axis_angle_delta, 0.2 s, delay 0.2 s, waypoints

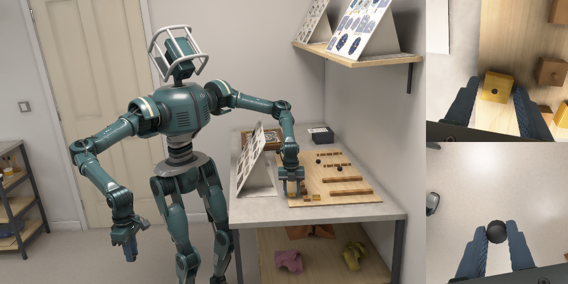R 439 -525 91, 0 0 -100, 59 -81 0, 23. L 497 217 30, 0 0 -100, 76 65 0, 43. Base. Camera 1363 -835 770, -76 57 -33, 62 77 -11

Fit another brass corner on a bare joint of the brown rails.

right position: 0.0 0.0 0.0; rotation: 0.68 0.02 -0.73 0.4; gripper: 1.4
left position: 0.0 0.0 0.0; rotation: -0.23 -0.84 -0.50 0.2; gripper: 2.1
base: 0.0 0.0 0.0
